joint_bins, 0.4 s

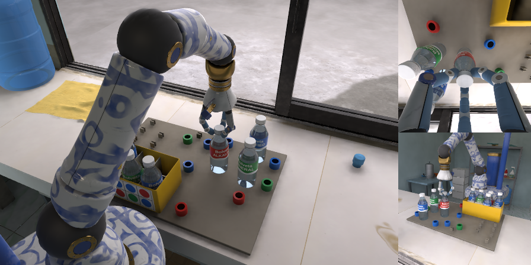R joints 13 31 28 94 -17 59 -56, 541 63 173, 0 0 -100, 23 97 0, 24, tips 0 -20 146, 18 11 146, -17 9 146. Torso joints 588. Base. Camera -18 -388 748, 56 54 -63, 67 -74 -3

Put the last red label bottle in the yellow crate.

131 105 135 128 140 149 125 17 128 128 128 128 128 128 128 128 128 128 128 128 128
